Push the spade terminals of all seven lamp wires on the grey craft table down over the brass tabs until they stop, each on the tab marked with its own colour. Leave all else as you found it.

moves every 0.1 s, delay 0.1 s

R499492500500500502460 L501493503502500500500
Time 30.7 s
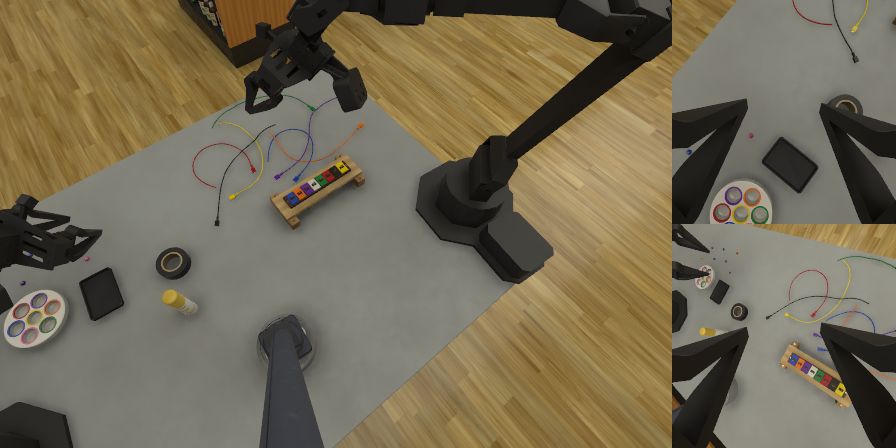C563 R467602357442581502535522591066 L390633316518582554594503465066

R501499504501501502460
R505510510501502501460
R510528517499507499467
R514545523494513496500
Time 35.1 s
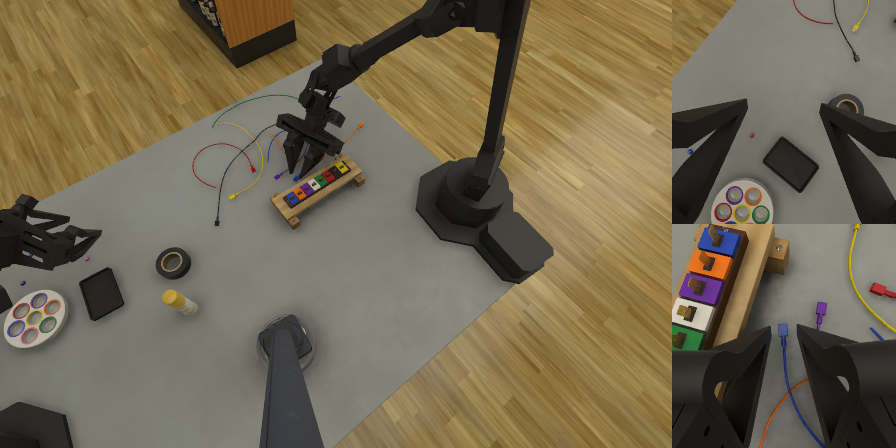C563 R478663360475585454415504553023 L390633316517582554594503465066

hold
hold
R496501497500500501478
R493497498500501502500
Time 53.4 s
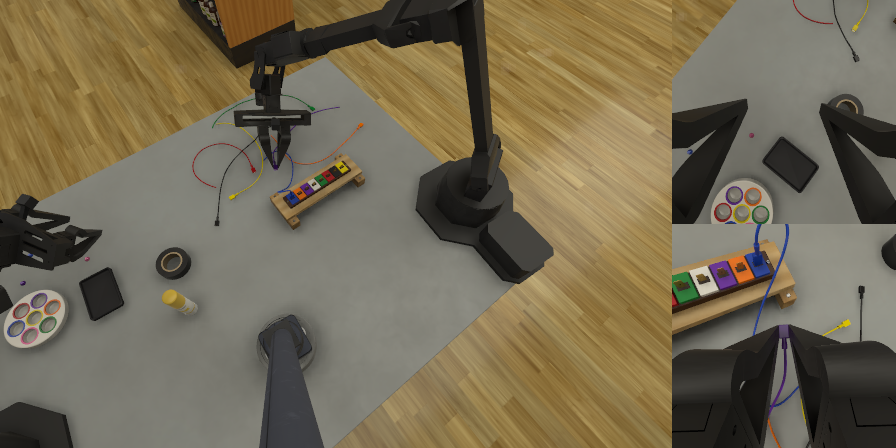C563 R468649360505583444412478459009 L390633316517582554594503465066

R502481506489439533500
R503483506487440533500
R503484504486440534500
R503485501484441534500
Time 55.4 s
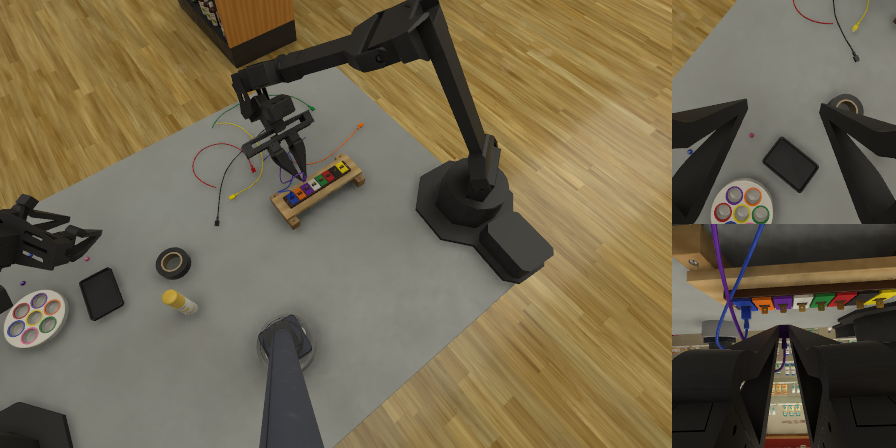C563 R484647350555558440578491562008 L390633316517582554594503465066

hold
R499493498500498504500
R499496497500498505500
R500501496499498504500
R500503496499498502500
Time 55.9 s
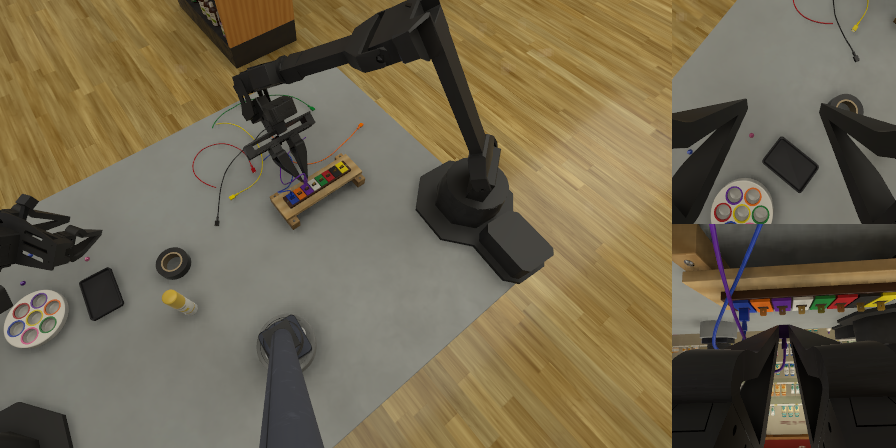C563 R484647350555558440577492563008 L390633316517582554594503465066

R500502497
R500501497
hold
hold
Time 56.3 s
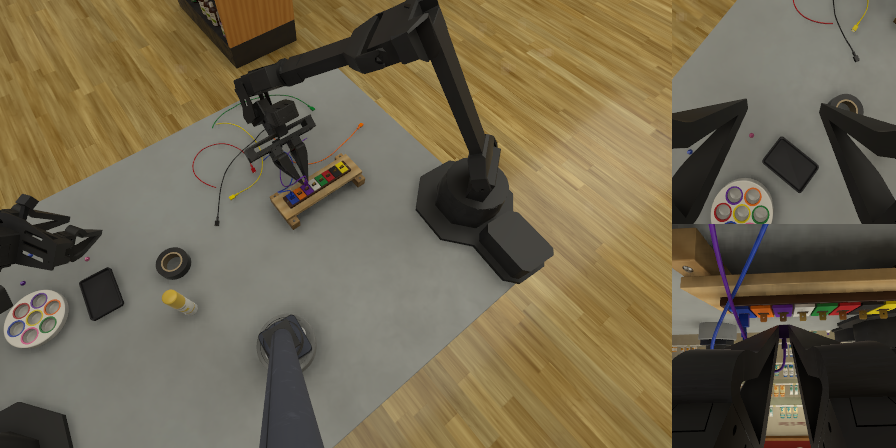C563 R484649349555558440577493563008 L390633316517582554594503465066

R500500497
R500503498
R501510500501499500500
R502514502503498499500
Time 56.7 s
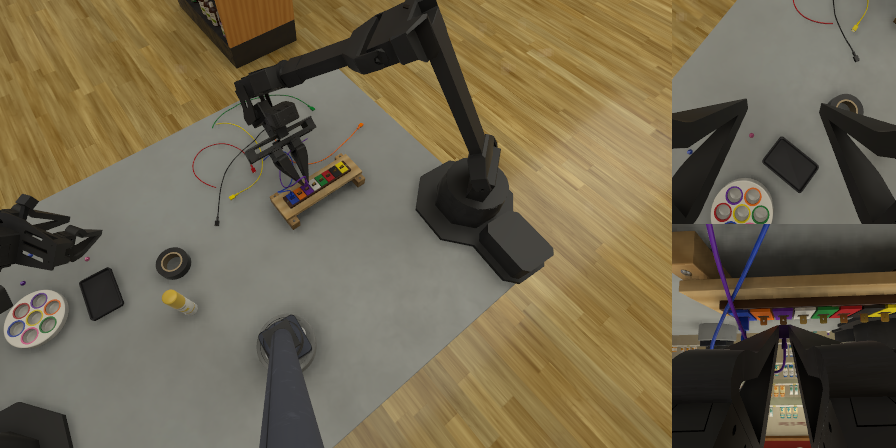C563 R485650349555558440577493564009 L390633316517582554594503465066

R502510501502499499500
R501504500501499500500
R500503500
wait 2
R498497500500500502510
R497491500501500504506
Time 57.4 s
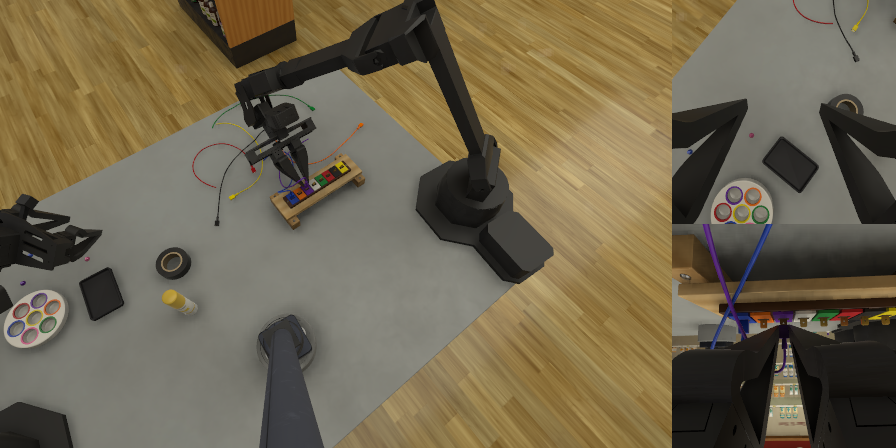C563 R485650349555558440577492564009 L390633316517582554594503465066

R498486498506500508500
R499482497511500512500
R499480496517500516500
R499482495519500518500
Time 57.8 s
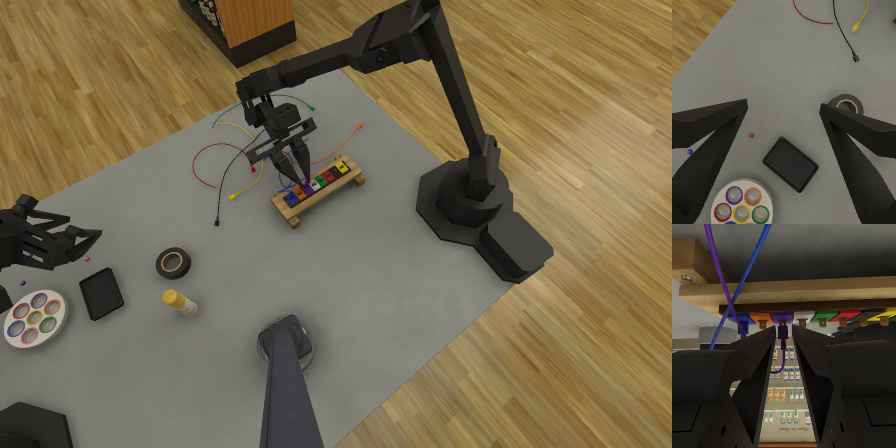C563 R485649349552565444577493563014 L390633316517582554594503465066

R499485496519499518500
R499487497518499517500
R499487497513500513500
R500488497508500508500
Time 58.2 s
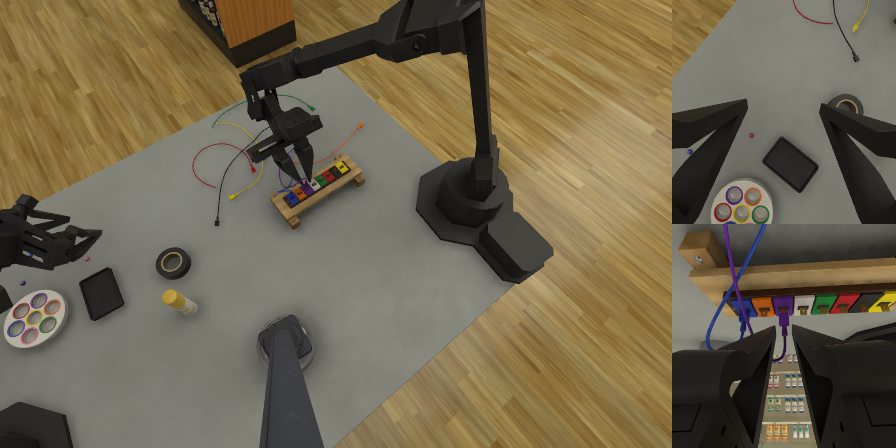C563 R485647348542580457578493562014 L390633316517582554594503465066

hold
hold
hold
hold
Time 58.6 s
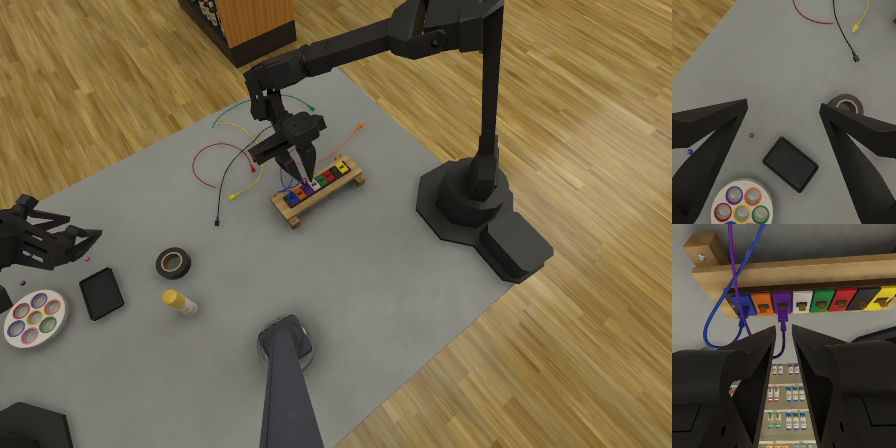C563 R485647348538584462578492561014 L390633316517582554594503465066

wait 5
R495493499501500503493
R493496501
R493497501
R493498501500499503500
hold
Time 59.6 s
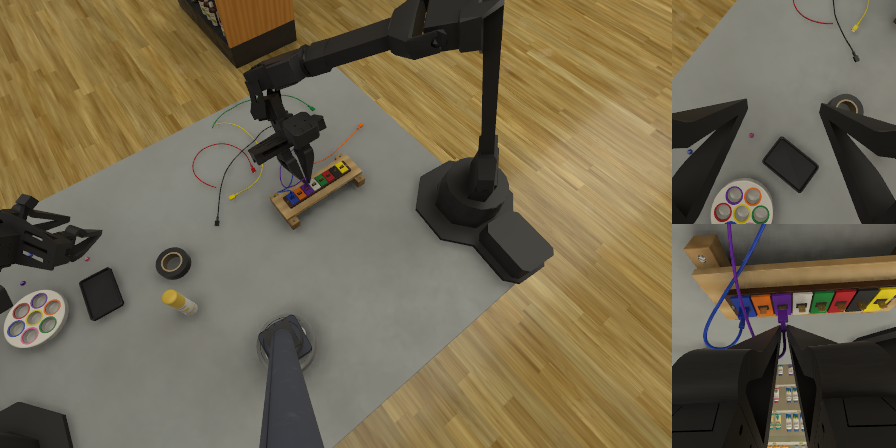C563 R485647348538585462579492561005 L390633316517582554594503465066

hold
hold
hold
R501508502502499499500
R508519502503498496500
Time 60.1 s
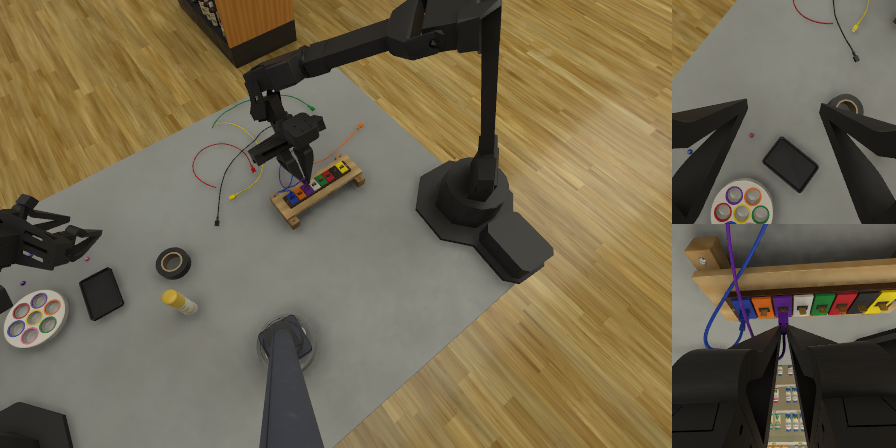C563 R485647348538585462578493562005 L390633316517582554594503465066

R513526498503496493500
R516531494503495491500
R515531499503495491500
R513529506504497493500
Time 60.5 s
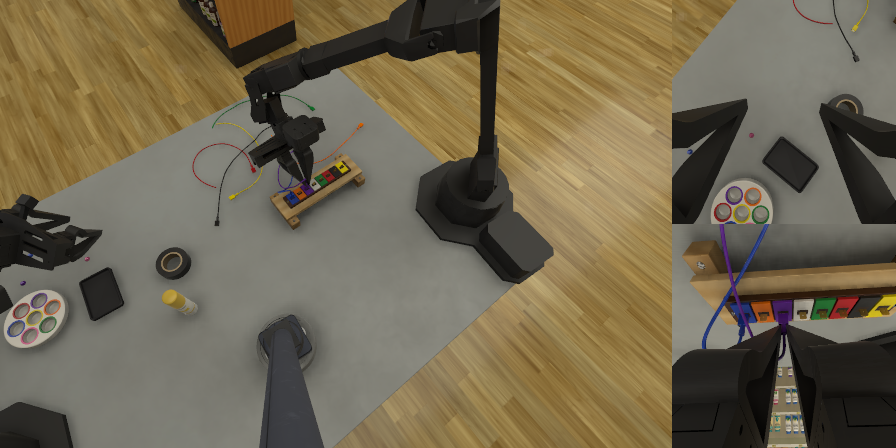C563 R485649348538585463578492562005 L390633316517582554594503465066

R497494500500500502500
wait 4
R497494501500500502495
hold
hold
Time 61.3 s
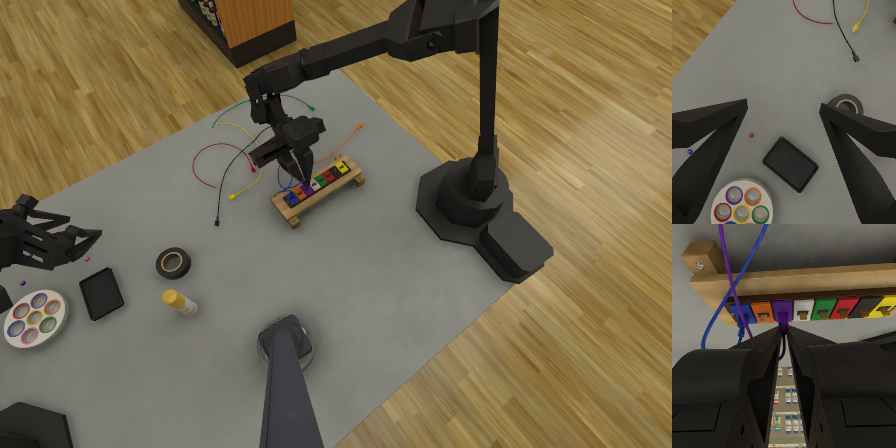C563 R485649348538585463578492562003 L390633316517582554594503465066

R497492501500500503500
R496490500
R495487499500500504500
R494486499
hold
hold
R494486499500500504520
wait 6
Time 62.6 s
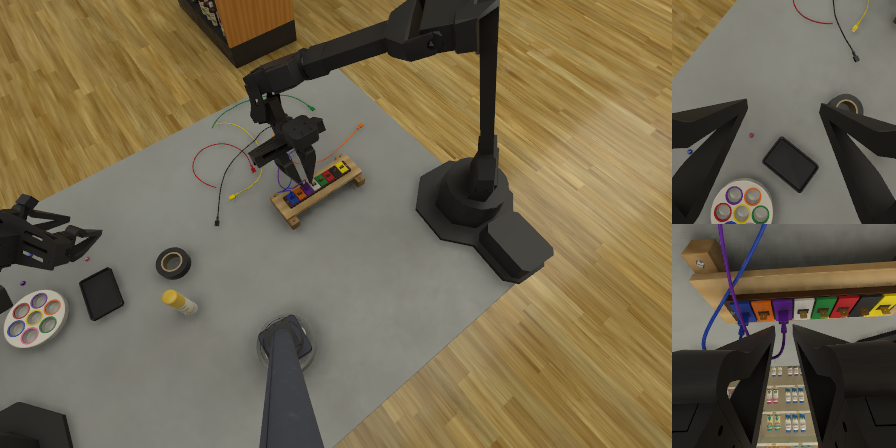C563 R485648348538585463578492562023 L390633316517582554594503465066

hold
R493483504500501505500
R490474511501502505500
R488463521507508505500
R490455531518518504500
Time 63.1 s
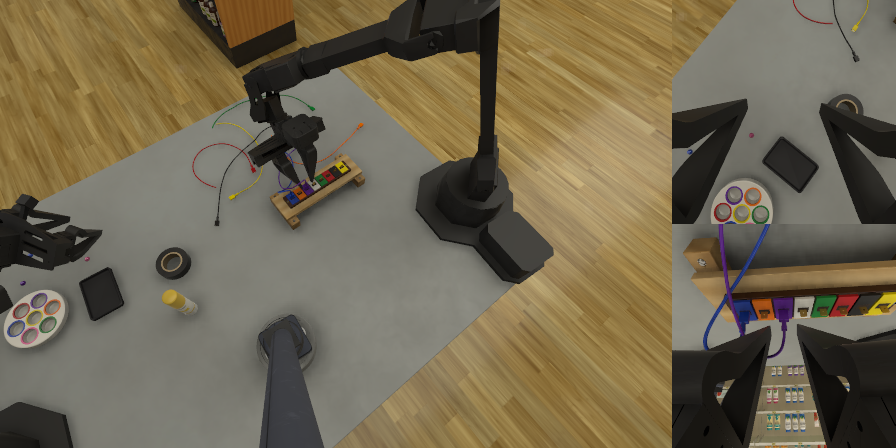C563 R484646349538585463578492562023 L390633316517582554594503465066

R497456538531529502500
R507464540541537501500
R517474546546542502500
R528485554549544505500
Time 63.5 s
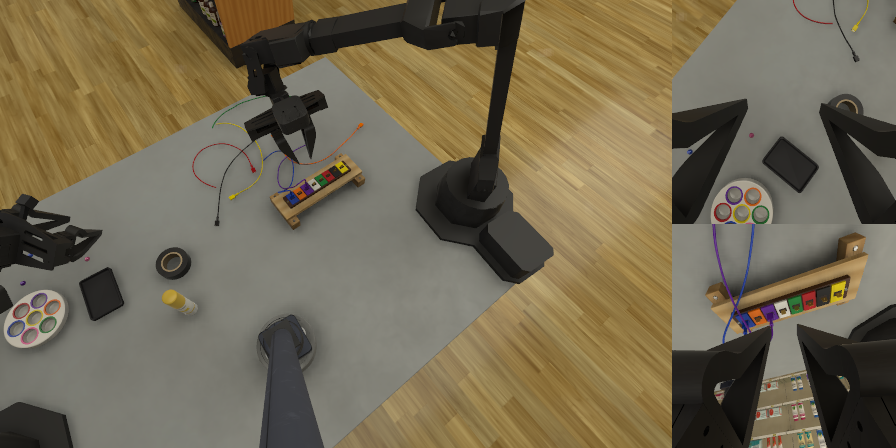C563 R485637360531593481593475528023 L390633316517582554594503465066

R535493561547543508500
R539499566544539511500
R541506568539534513500
R543514568533529513500
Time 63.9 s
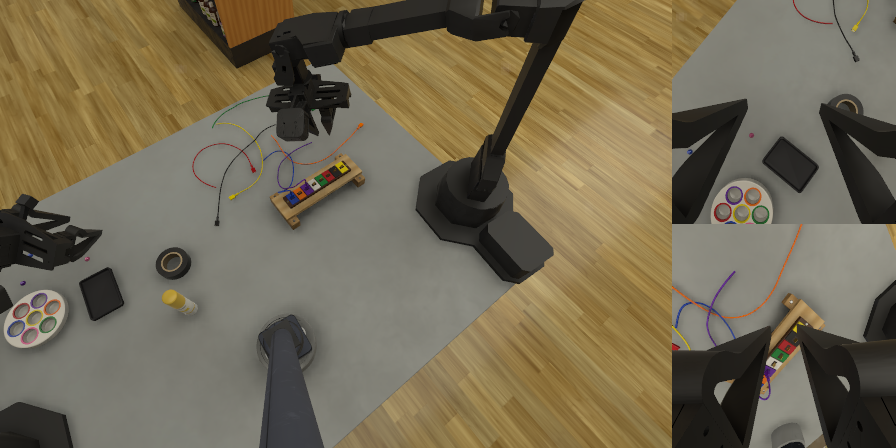C563 R495637378525595516593480470023 L390633316517582554594503465066

R540523561526522511500
R535533553517515508500
R527537542510509505500
R519537529504504502500
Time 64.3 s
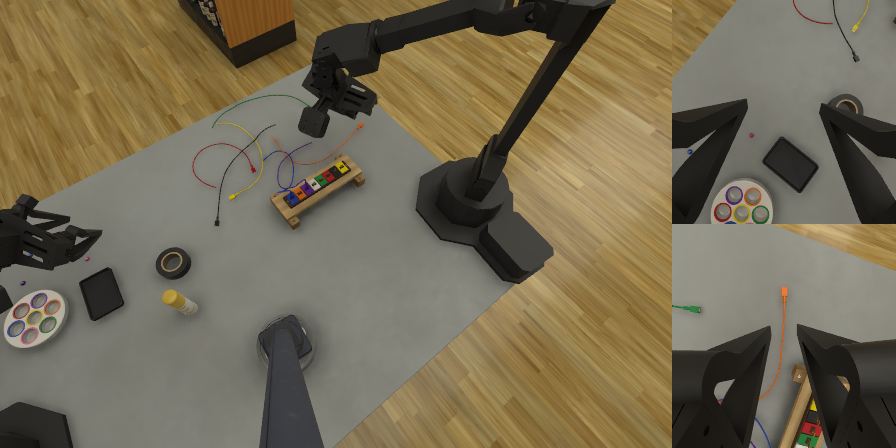C563 R508646396522591536584501446023 L390633316517582554594503465066

R512530517
R506518509
hold
R501502503
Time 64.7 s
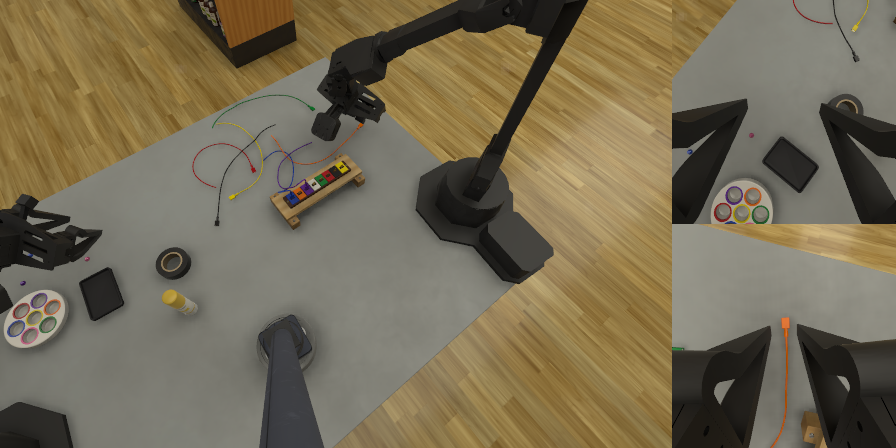C563 R511655401523590537583502444023 L390633316517582554594503465066

hold
R502502503
R503506504500501500500
R505510505
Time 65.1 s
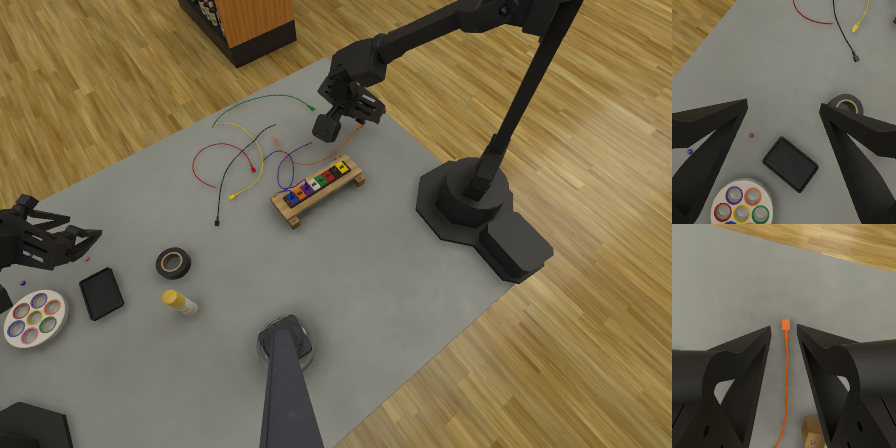C563 R511655401523590537583502444023 L390633316517582554594503465066

R505512505
R505512505
R503511503500501500500
R502508503
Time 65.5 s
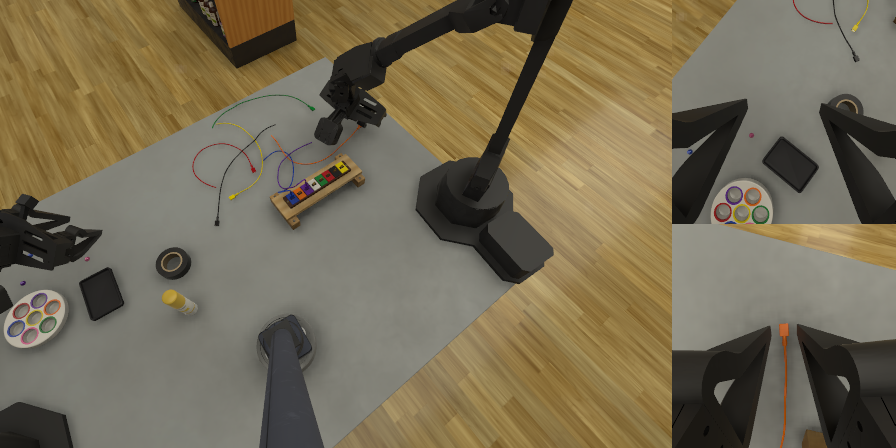C563 R513659402523590536583501444023 L390633316517582554594503465066

R501505502
R501502502500501501500
hold
hold
R500500503501501501477
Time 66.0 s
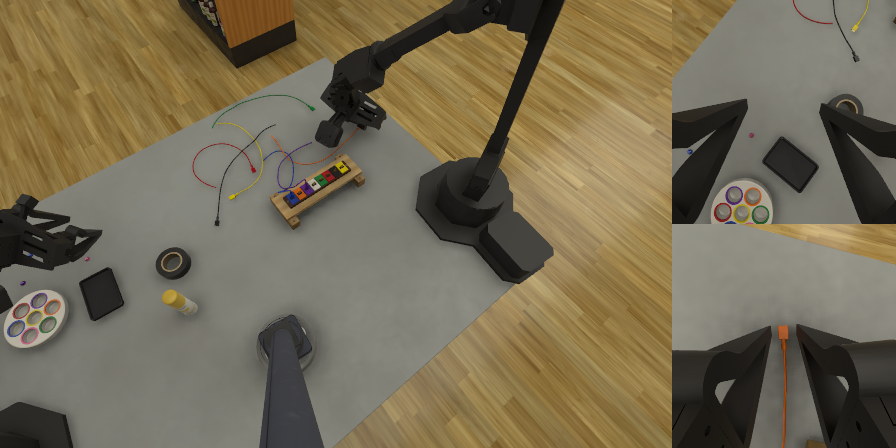C563 R513661402523590536583501444023 L390633316517582554594503465066

R500498504
R501498503501501501500
hold
hold
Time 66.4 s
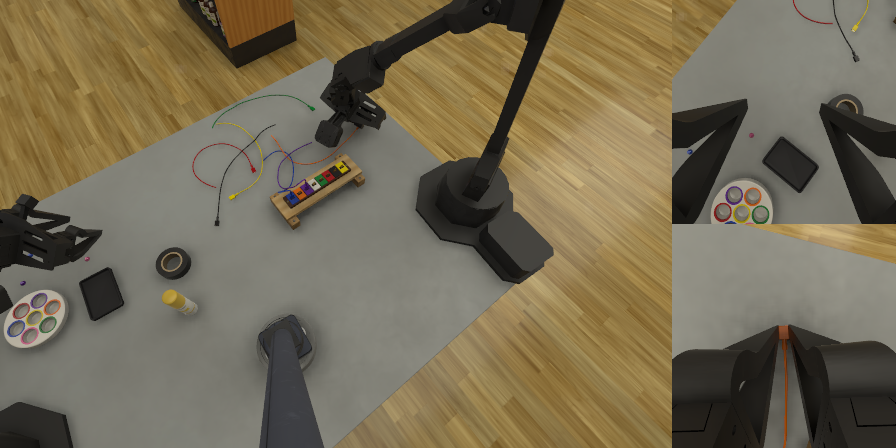C563 R512661403523590537583502445009 L390633316517582554594503465066

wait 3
R496481503502500502500
R491465503503500502500
R487453501499499498500
R482448498491497492500
R480454491478494486500
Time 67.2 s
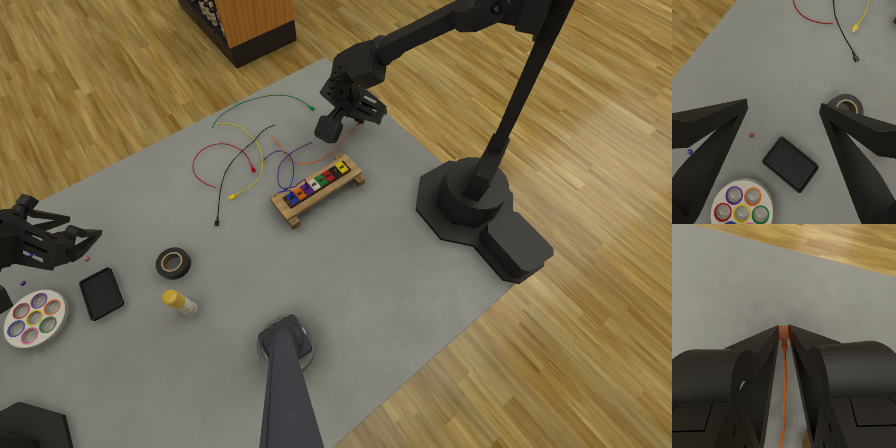C563 R512656403524590537583500444009 L390633316517582554594503465066

R478461485466492482500
R475471475453488482500
R471477466444485484500
R465482454438481490500
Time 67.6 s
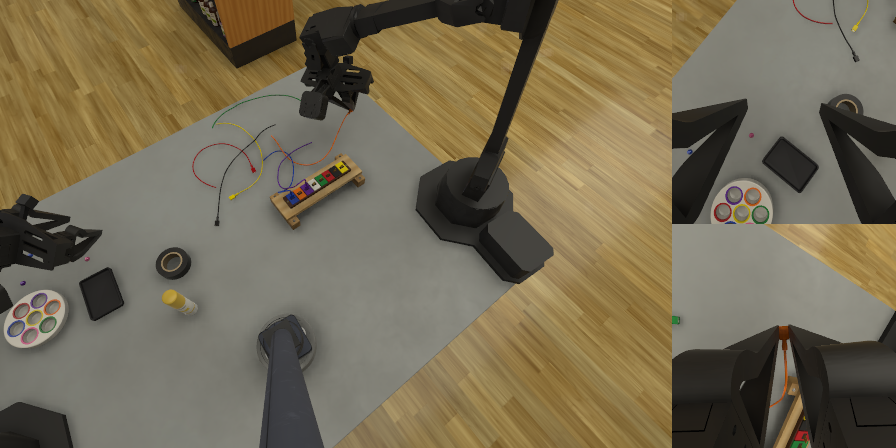C563 R506644398540591511585468459009 L390633316517582554594503465066

R459485444435478496500
R455488436434476502500
R453491431434475507500
R454494426438475511500
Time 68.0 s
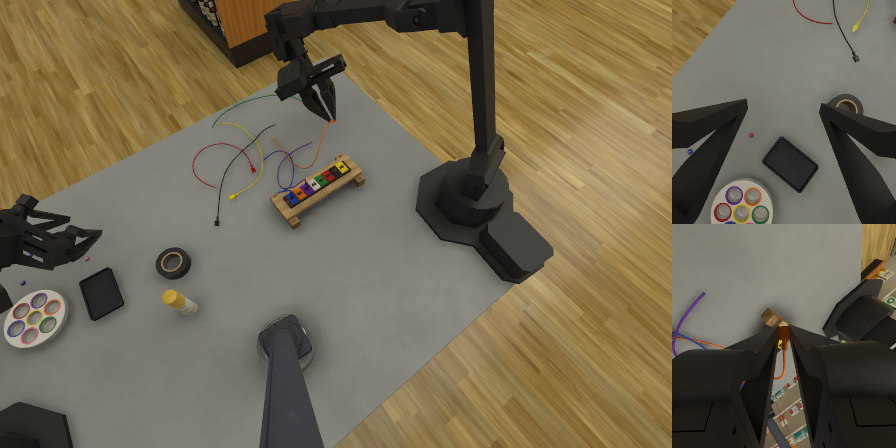C563 R496641383551577461585448510009 L390633316517582554594503465066

R457497424444477512500
R465502427456482511500
R475506432469487509500
R486507446482492507500
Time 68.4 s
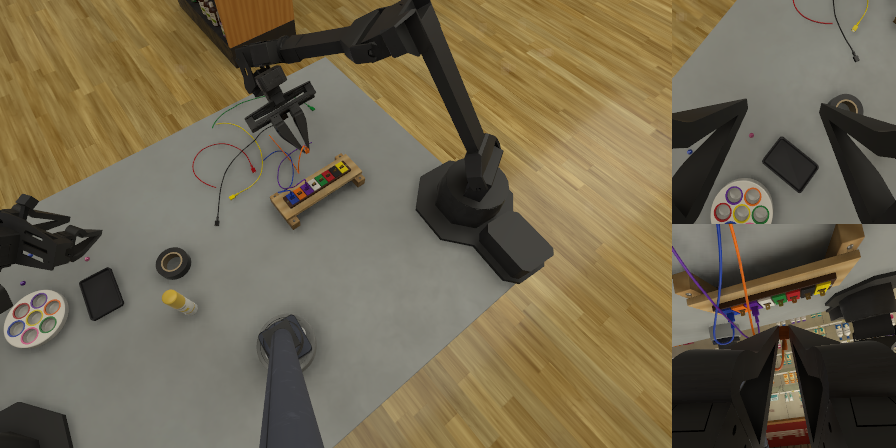C563 R483642358559546434579481558009 L390633316517582554594503465066

R494505460491495505500
R499503476
R500500488
hold
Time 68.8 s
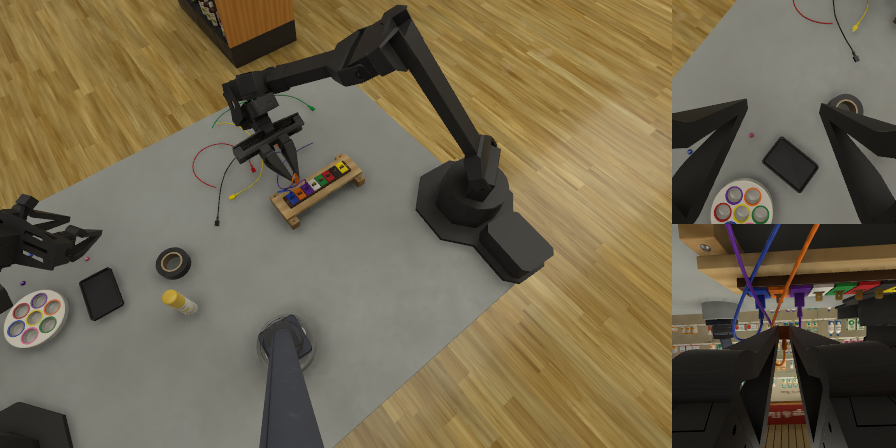C563 R480645346561541433576491564009 L390633316517582554594503465066

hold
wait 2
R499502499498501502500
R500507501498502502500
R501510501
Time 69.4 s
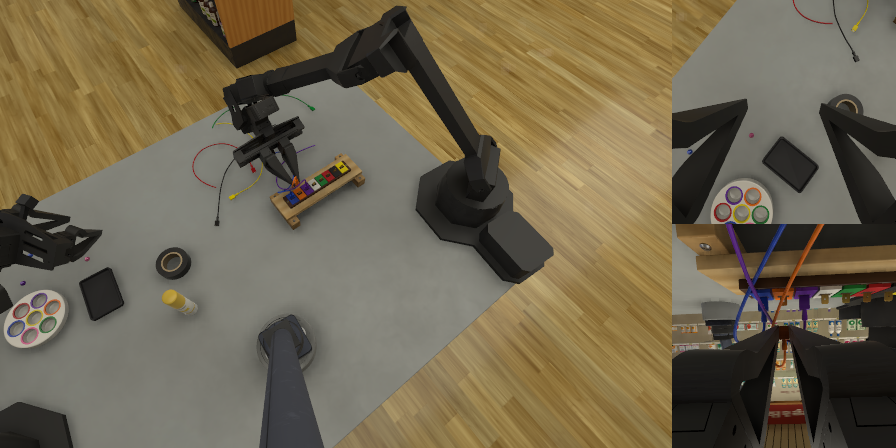C563 R481646345561541432577492564009 L390633316517582554594503465066

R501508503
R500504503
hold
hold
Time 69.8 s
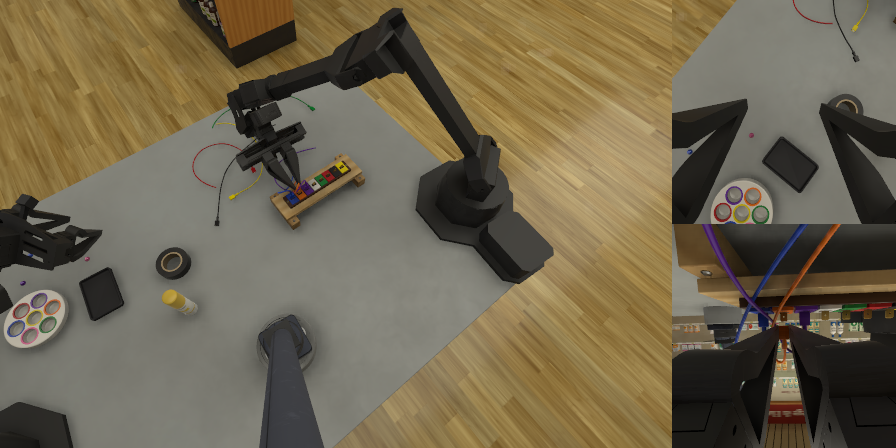C563 R481649346560540431577492563009 L390633316517582554594503465066

hold
R500500502
R501503502
R502510503501500500500
R503515505503500499500
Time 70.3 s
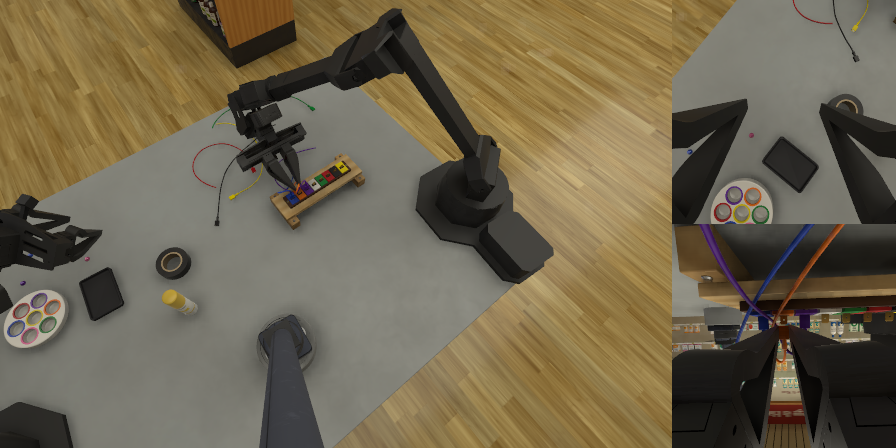C563 R481650345560540431577492563009 L390633316517582554594503465066

R501510504502500500500
R500504503501500500500
R500503503
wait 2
R498496502500500502510
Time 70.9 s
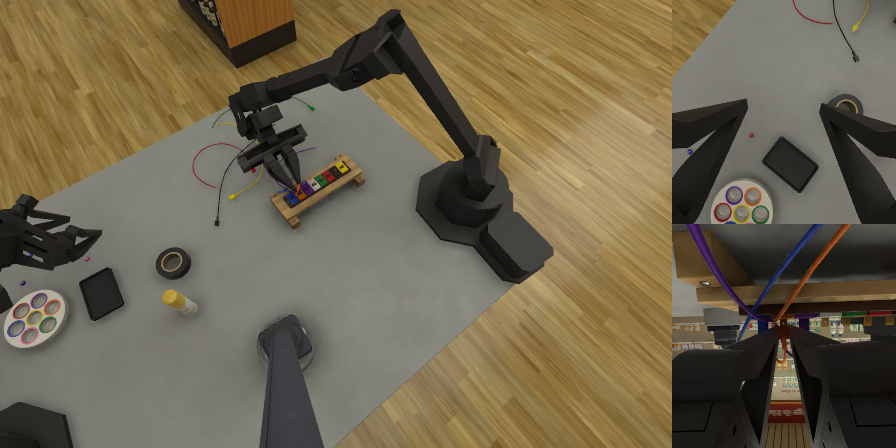C563 R481650345560540431577492563009 L390633316517582554594503465066

R497490500501500504506
R497486499507500509500
R498482498515500515500
R499480497521499520500
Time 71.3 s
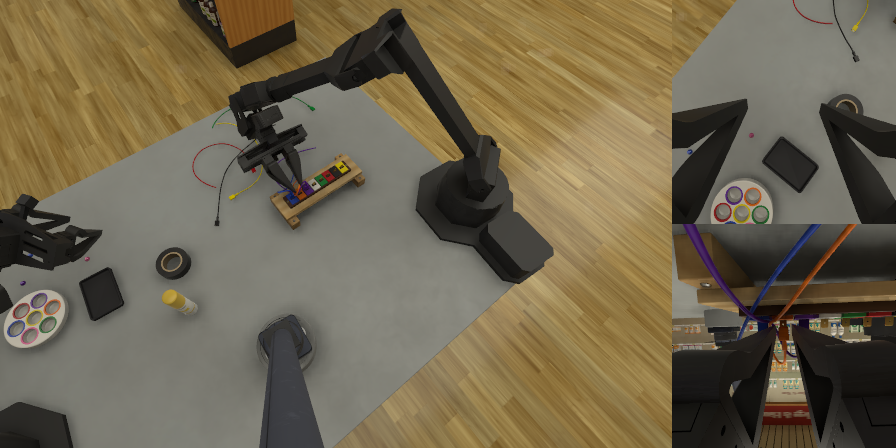C563 R481650346558546433578493562015 L390633316517582554594503465066

R499480496524498522500
R499483496525498522500
R498485498524498521500
R498486499518499516500
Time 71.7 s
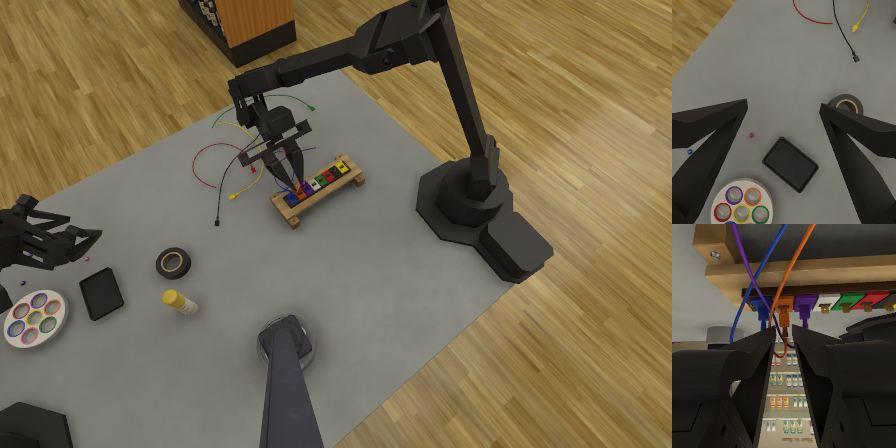C563 R481647345547572449578493562015 L390633316517582554594503465066

R498486499
hold
R498488499
hold
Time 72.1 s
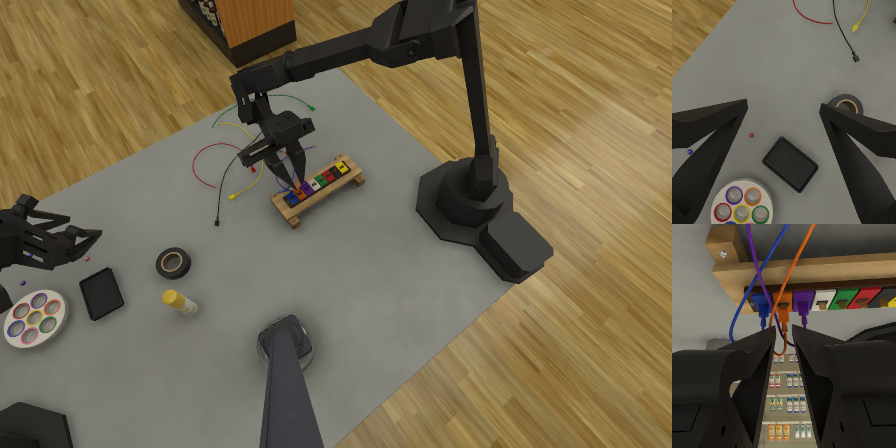C563 R481647345543579455578492562015 L390633316517582554594503465066

hold
R499490496501500503493
R500491495
R500492494500499503500
hold
